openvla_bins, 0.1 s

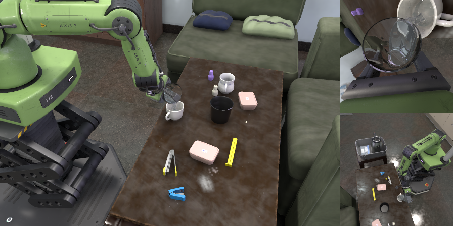R -25 -89 1122, 20 7 98, -36 93 0, 74. Camera 778, -1 -75 -67

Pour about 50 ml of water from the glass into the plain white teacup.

128 128 128 131 127 129 173
